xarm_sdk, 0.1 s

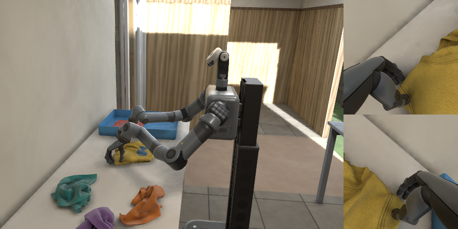R 641 -180 830, -6 0 -100, 100 -1 -6, 33, tips 17 22 124, 26 72 125, 6 72 125, -15 72 121. L 623 97 827, -7 1 -100, -100 0 7, 34, tips 17 -22 124, 26 -72 125, 6 -72 125, -15 -72 121. Base. Camera 187 1628 1605, 8 -95 -30, -100 -9 3
right.set_servo_cartesian([640.6, -180.4, 829.9, -176.3, 0.1, 89.5])
right.set_gripper_position(296)
right.move_thumb(16.6, 21.9, 123.6)
right.move_index(25.8, 71.9, 124.6)
right.move_middle(5.6, 71.9, 124.8)
right.move_ring(-14.8, 72.0, 121.1)
left.set_servo_cartesian([623.3, 96.9, 826.9, 175.7, 0.4, -90.3])
left.set_gripper_position(299)
left.move_thumb(16.7, -21.8, 123.6)
left.move_index(25.8, -72.1, 124.6)
left.move_middle(5.6, -72.1, 124.5)
left.move_ring(-14.8, -72.2, 121.1)
base.move(0.0, 0.0, 0.0)

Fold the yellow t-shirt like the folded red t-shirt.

right.set_servo_cartesian([640.8, -180.3, 824.3, -176.3, 0.1, 89.5])
right.set_gripper_position(298)
right.move_thumb(16.7, 21.7, 123.6)
right.move_index(25.4, 71.9, 124.6)
right.move_middle(5.6, 72.0, 124.8)
right.move_ring(-14.5, 72.1, 121.0)
left.set_servo_cartesian([623.6, 96.3, 822.6, 175.8, 0.4, -90.3])
left.set_gripper_position(301)
left.move_thumb(16.8, -21.6, 123.6)
left.move_index(25.5, -72.1, 124.6)
left.move_ring(-14.5, -72.3, 121.0)
